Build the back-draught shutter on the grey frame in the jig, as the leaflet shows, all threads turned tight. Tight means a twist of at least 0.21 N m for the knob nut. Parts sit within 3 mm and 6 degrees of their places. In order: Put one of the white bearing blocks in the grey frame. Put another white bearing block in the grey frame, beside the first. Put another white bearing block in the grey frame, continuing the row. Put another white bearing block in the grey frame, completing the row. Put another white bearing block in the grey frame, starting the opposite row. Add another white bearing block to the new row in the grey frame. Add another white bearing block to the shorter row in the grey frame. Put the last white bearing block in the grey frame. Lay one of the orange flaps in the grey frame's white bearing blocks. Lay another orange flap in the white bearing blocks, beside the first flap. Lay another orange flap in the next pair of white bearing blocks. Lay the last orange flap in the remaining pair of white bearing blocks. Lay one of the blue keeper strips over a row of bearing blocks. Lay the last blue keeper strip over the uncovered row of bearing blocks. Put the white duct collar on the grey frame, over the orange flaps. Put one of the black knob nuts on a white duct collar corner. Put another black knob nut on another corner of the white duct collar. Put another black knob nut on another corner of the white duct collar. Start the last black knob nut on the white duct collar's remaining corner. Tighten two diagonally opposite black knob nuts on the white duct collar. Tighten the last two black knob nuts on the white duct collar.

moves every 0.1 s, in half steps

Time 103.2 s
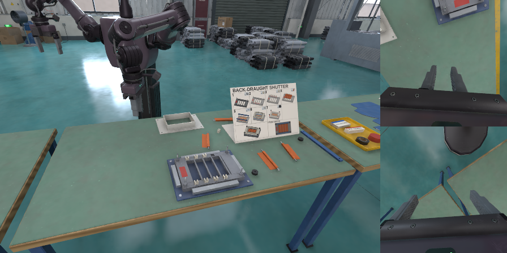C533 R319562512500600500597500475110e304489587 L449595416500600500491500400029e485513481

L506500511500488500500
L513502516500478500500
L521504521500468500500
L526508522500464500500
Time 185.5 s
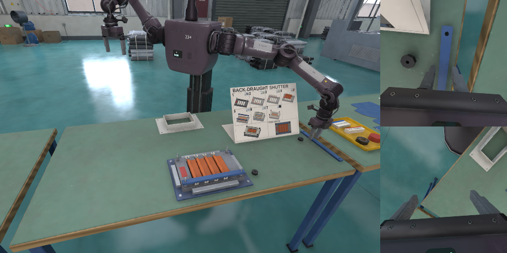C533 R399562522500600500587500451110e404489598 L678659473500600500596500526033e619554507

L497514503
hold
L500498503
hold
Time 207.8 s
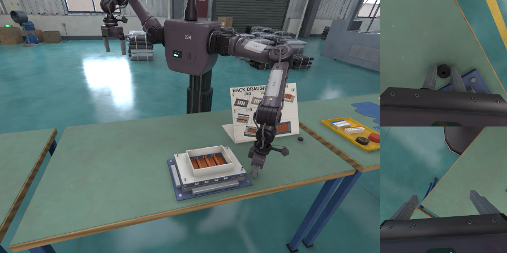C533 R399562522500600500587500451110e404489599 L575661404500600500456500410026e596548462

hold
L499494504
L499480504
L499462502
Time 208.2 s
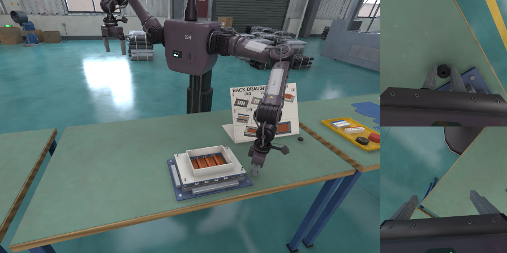C533 R399562522500600500587500451110e404489599 L575658405500600500456500410026e597547463

L489434498
L471412494
L449412488
L429424481
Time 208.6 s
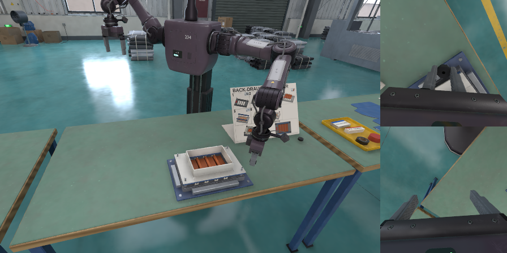C533 R400562522500600500587500451110e404489599 L567641402500600500456500410026e598544464

L413438475
L407448473e441476455
L403458472
L401464470
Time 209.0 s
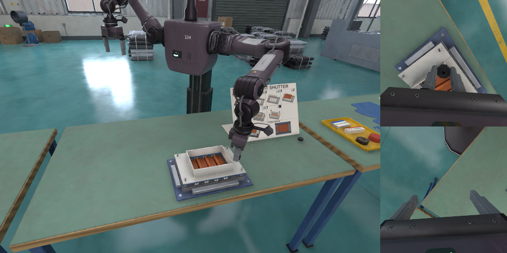C533 R399562522500600500587500451110e404489599 L547630395500600500456500410026e587540455

L399474473e419484456
L397480472e405482457
L397484469e398490462
L396486468e394496470
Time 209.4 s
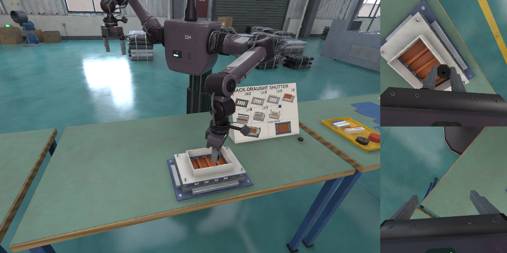C533 R399562522500600500587500451110e404489599 L524626388500600501456501410026e568536447

L397488469
L400494472
L407510473
L422528477
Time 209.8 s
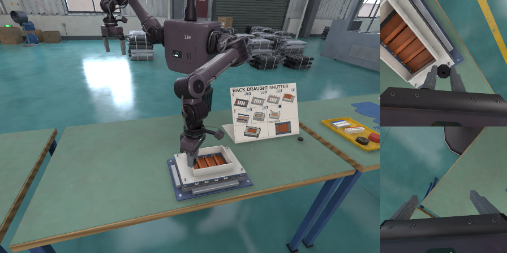C533 R399562522500600500587500451110e404489599 L502628381500600501456501410026e542539443

L452536488
L484534497497498500500
L502520501
hold
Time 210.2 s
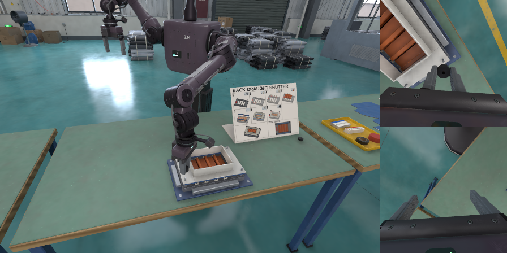C533 R399562522500600500587500451110e404489599 L498634380500600500457500410026e531545444

hold
hold
hold
hold
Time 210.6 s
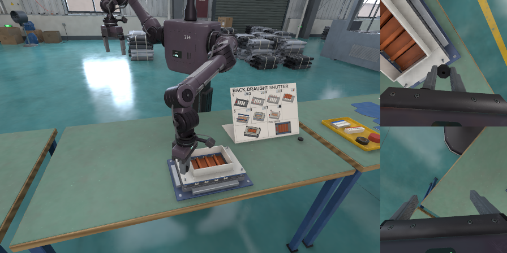C533 R399562522500600500587500451110e404489599 L498634380500600500457500410026e531545444

L505500507
hold
hold
hold
L503498505
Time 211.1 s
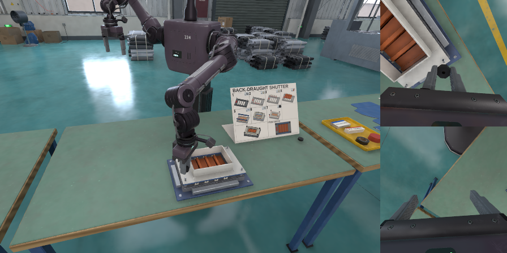C533 R399562522500600500587500451110e404489599 L498634380500600500457500410026e532545444

hold
L505506504
L503520503
L503530503500502500500
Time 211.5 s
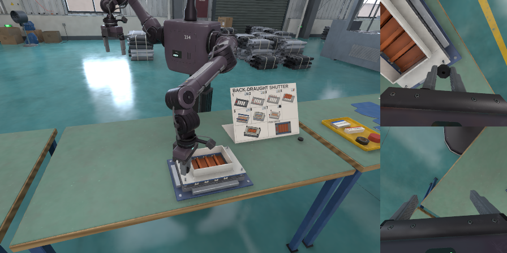C533 R399562522500600500587500451110e404489599 L498636380500600500457500410026e531546444

L505536504
L505532504
L503522505
L502514504
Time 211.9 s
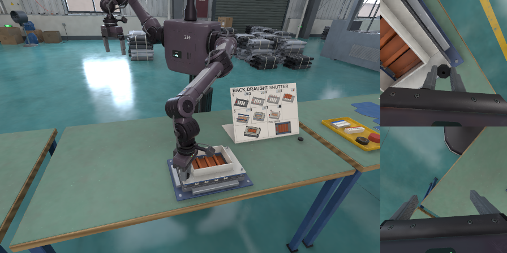C533 R399562522500600500587500451110e404489599 L498643380500600500456500410026e529551445

L502516504
L503514505
L503506505
hold
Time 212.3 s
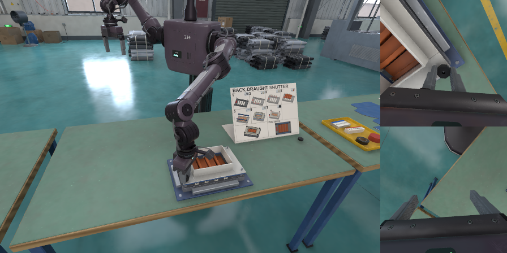C533 R399562522500600500587500451110e404489599 L498646380500600500456500410026e527553446

hold
L503498505500500500512
hold
hold
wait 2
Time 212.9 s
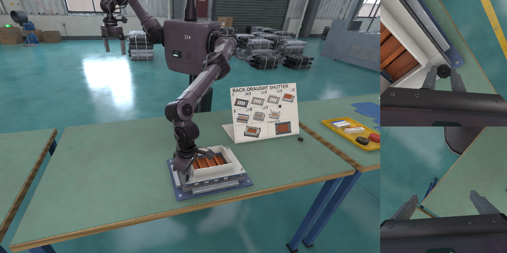C533 R399562522500600500587500451110e404489599 L498646380500600500456500410034e527553446

hold
L503490505
L503472505
L512456510
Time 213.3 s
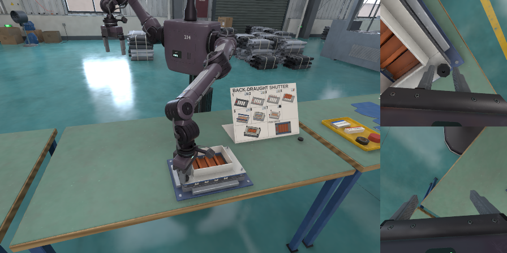C533 R399562522500600500587500451110e404489599 L498644380500600500456500410038e528552445

L526442519500498500500
L552446532500496500500
L577464545500496500500e622460497
L592482556502496501500
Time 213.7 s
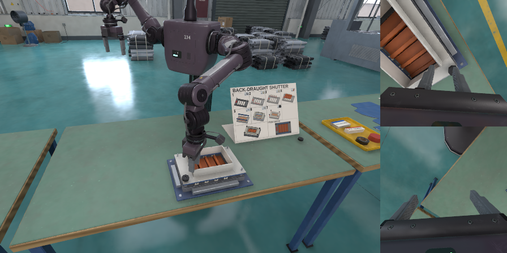C533 R399562522500600500587500451110e404489599 L509633385500600499458500409038e551541443

L595494558502496501500
L595502558500496500500
L592502558500496500500
L594502557503496500500
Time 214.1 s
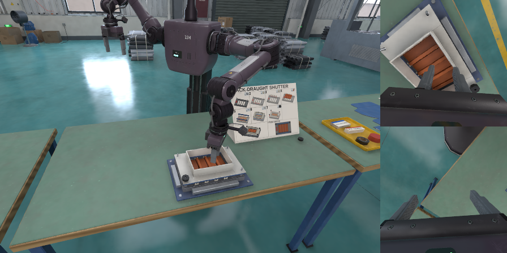C533 R399562522500600500587500451110e404489599 L530633398500600499461499408038e578540450

L594502557503496500500
L594504557500496500500
L595504555500496500500
L596502557501494498500
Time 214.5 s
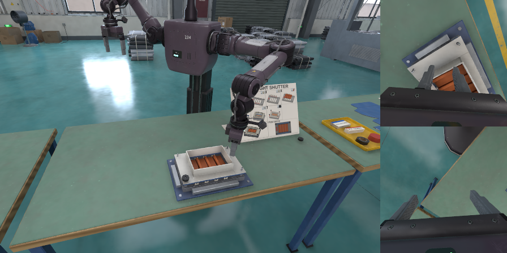C533 R399562522500600500587500451110e404489599 L551634410500600500464500407038e597543463

L594502557
L594502557500496500500
L592502556500494500500
L594504557
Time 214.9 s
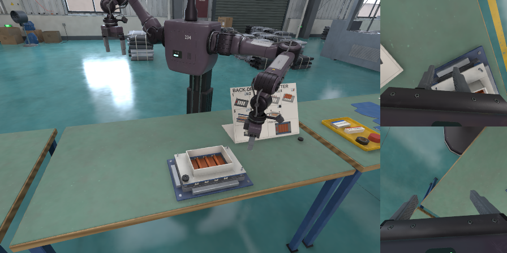C533 R399562522500600500587500451110e404489599 L572635422500600500468500405038e611546481

L594504557500496500500
L592504556500494500500
L592506556e525484572
Re497498497 L594506557500496500500e518462565
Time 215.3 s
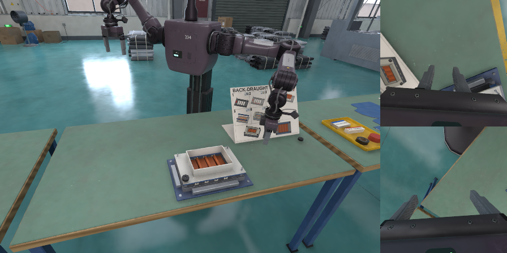C533 R399562522500600500587500451110e404489598 L593636434500600500471500404038e618547499

L594506557500496500500e512456563
L593506554500496500500e507468553
L593508554500494500500e504480551
L593510554498494499500e502486549
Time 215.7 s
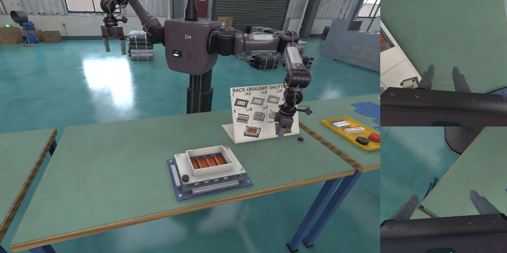C533 R399562522500600500587500451110e404489598 L614638446499600500475500403038e621539513

L594512557498496499500e501490545
L592514556500496500500e500494537
L592516556500496500500
L591518554500496500500
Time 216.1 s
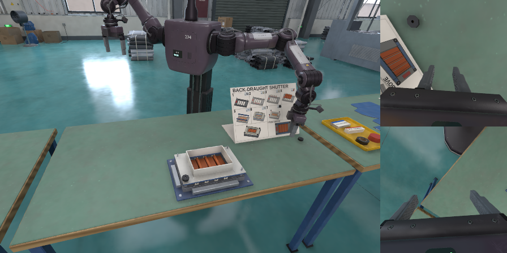C533 R399562522500600500587500451110e404489598 L635641458499600500478500403038e621537521

L592520556501494498500
L589526553
L582536549498496499500e501516498
L564538539498496499500
